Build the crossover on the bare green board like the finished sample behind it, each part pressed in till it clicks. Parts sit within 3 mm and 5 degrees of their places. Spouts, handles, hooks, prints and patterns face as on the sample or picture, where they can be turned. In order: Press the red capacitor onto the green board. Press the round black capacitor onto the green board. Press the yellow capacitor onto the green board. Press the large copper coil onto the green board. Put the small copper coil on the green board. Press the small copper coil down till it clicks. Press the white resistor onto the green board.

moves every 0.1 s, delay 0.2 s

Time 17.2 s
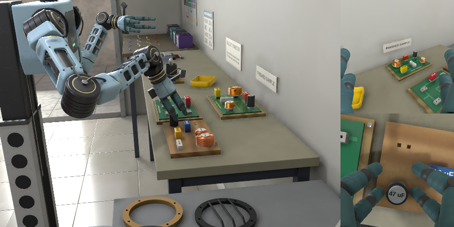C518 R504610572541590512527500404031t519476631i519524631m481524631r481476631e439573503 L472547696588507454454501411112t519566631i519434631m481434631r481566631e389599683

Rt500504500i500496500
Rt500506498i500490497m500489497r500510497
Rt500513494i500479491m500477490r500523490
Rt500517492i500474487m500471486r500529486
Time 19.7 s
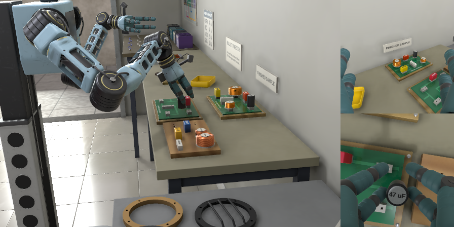C518 R512602596541591511527500404019t519482631i519518631m481520632r481480632e456576527 L472547697588507454454501411112t519566631i519434631m481434631r481566631e389599683

Rm500487495r500513495
hold
hold
R503500500m500486495r500514496
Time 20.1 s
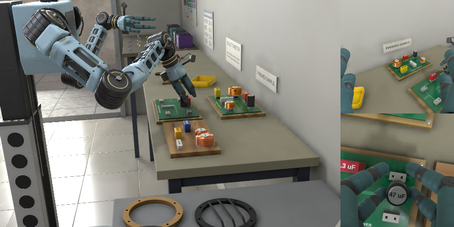C518 R514603601541590512527500404019t519482631i519518631m481520631r481480631e457576529 L472547696588507454454501411112t519566631i519434631m481434631r481566631e389599683

R508501501
R510501502r500515496e505495504
R509502502m500485495r500515495
R506502501r500516495
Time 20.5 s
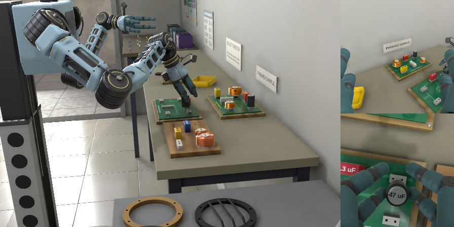C518 R516603601541590512528500404019t519482631i519518631m481520631r481480632e458575530 L472547696588507454454501411112t519566631i519434631m481434631r481566631e389599683

R504502500m500484494r500516494
R502502500
R500504499r500517494
R499505499m500483494
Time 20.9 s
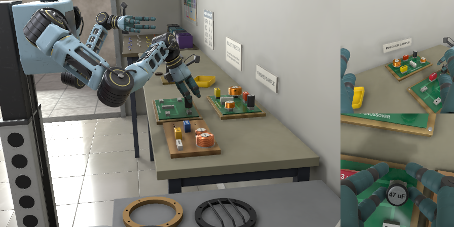C518 R518604602541590512527500404019t519482631i519518631m481520631r481480632e458575531 L472547696588507454454501411112t519566631i519434631m481434631r481566631e389599683

R499506499
R499506499r500518494
R499506499m500482494
R499507499r500518493
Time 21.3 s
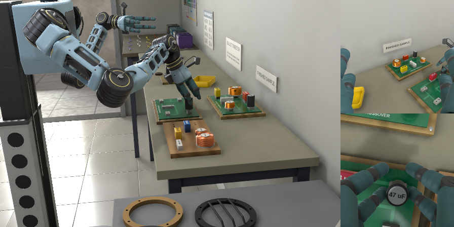C518 R518606602541590512527500404019t519482631i519518631m481520631r481480632e458575531 L472547696588507454454501411112t519566631i519434631m481434631r481566631e389599683

R500508499m500481493r500519493
R500510500
R500511500r500519493
R500510500m500480493
